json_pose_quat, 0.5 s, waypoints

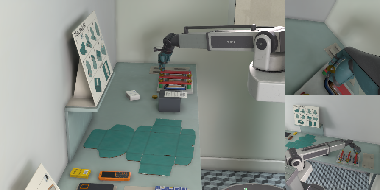R 631 -488 69, 0 0 -100, 39 -92 0, 19, tips 15 30 121, 24 63 122, 5 66 122, -8 30 72, -17 30 63. Base. Camera 250 2149 941, 17 -91 -37, -98 -19 0
{"arm": {"position": [0.631, -0.488, 0.069], "rotation": [0.002, -0.980, -0.200, -0.001], "gripper": 0.019, "thumb": [0.015, 0.030, 0.121], "index": [0.024, 0.063, 0.122], "middle": [0.005, 0.066, 0.122], "ring": [-0.008, 0.030, 0.072], "little": [-0.017, 0.030, 0.063]}, "base": [0.000, 0.000, 0.000]}

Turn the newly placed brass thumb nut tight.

{"arm": {"position": [0.631, -0.489, 0.068], "rotation": [0.002, -0.998, -0.066, 0.002], "gripper": 0.005, "thumb": [0.019, 0.058, 0.108], "index": [0.022, 0.051, 0.118], "middle": [0.005, 0.051, 0.116], "ring": [-0.008, 0.028, 0.065], "little": [-0.016, 0.030, 0.058]}}
